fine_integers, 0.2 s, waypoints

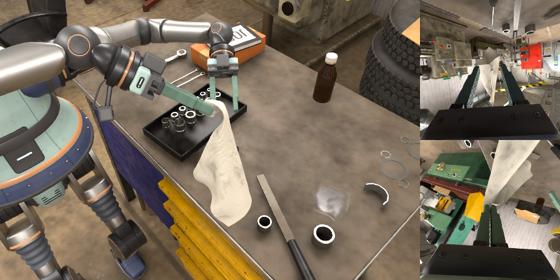R 474 289 1233, 56 62 -56, -83 41 -37, 2. L 341 452 1046, 71 -59 -38, 64 77 0, 44. Camera 843 4 1651, -53 42 -73, 65 76 -4
47372,28861,123308,-13184,17244,2125,184,34125,45155,104562,6726,18666,-4537,4364

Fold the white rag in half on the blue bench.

47372,28862,123316,-13196,17231,2118,28,34120,45156,104563,6724,18666,-4536,4364
